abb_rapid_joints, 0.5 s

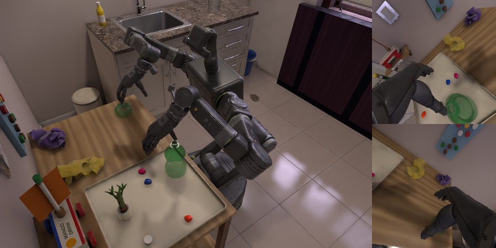R joints 128 30 -81 117 -95 98 -94, 434 -57 201, 0 0 -100, 100 0 0, 96, tips 15 -12 123, 21 106 124, 4 106 125, -13 107 122, -28 104 102. L joints 122 68 -70 124 88 -98 55, 423 273 212, 0 0 -100, -100 0 0, 96, tips 15 12 123, 21 -106 124, 4 -106 125, -13 -107 122, -28 -104 102. Torso joints 175. Base. Camera 610 910 921, -31 -66 -68, -91 42 0
T_ROB_R: MoveAbsJ [127.6,30.1,-80.9,117.3,-95.3,97.6,-93.7], vmax, fine, tool0;
T_ROB_R: g_MoveTo 96.0;
T_ROB_R: Set_thumb [15.0,-12.0,123.1];
T_ROB_R: Set_index [21.1,105.6,124.2];
T_ROB_R: Set_middle [4.0,106.3,125.3];
T_ROB_R: Set_ring [-12.5,106.7,121.6];
T_ROB_R: Set_little [-28.1,104.3,102.2];
T_ROB_L: MoveAbsJ [121.6,68.0,-70.3,123.7,88.2,-97.6,54.6], vmax, fine, tool0;
T_ROB_L: g_MoveTo 96.0;
T_ROB_L: Set_thumb [15.1,12.0,123.1];
T_ROB_L: Set_index [21.1,-105.7,124.2];
T_ROB_L: Set_middle [4.0,-106.2,125.3];
T_ROB_L: Set_ring [-12.5,-106.9,121.5];
T_ROB_L: Set_little [-28.1,-104.4,102.2];
Set_torso [174.8];
Set_base [0.0,0.0,0.0];

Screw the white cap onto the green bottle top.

T_ROB_R: MoveAbsJ [127.7,29.4,-81.0,117.0,-95.3,97.7,-93.4], vmax, fine, tool0;
T_ROB_L: MoveAbsJ [121.4,68.8,-70.2,123.7,88.3,-97.3,54.0], vmax, fine, tool0;
Set_base [1.2,-107.3,-5.5];
